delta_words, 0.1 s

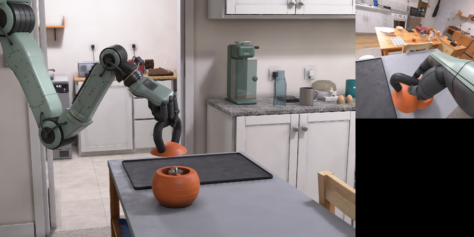R -34 292 1495, 21 93 31, 84 -1 -54, 7, tips 19 37 148, 22 73 151, 8 54 75, -14 52 68. Camera 529, 0 18 98, 100 0 0

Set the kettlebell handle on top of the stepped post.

R right 12 up 10 near 42 ccw 7 close 7t504531488i505467486m500500500r500500500
